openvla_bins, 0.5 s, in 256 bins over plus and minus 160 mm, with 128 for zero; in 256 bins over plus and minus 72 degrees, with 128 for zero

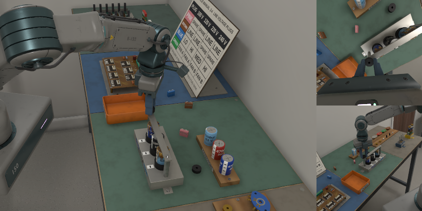R -23 6 1046, -5 81 59, -23 56 -79, 23. Base. Camera 1592, 4 -81 -59

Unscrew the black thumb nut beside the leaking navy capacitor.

128 128 128 127 139 136 79 128 128 128
